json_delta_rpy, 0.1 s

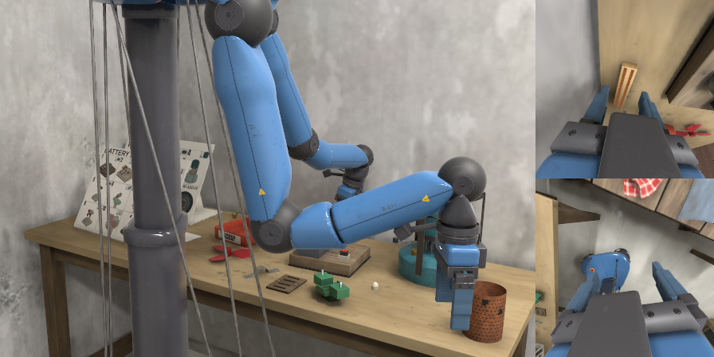R 444 -293 210, 0 0 -100, 0 -100 0, 94. L 335 642 74, -23 19 -95, -51 -86 -4, 54. Base. Camera 167 -1256 666, -4 97 -24, 100 4 0

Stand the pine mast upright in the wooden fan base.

{"left": {"position": {"x": -1.4, "y": 1.0, "z": -1.3}, "rotation": {"roll": -0.6, "pitch": 0.5, "yaw": -0.8}}}
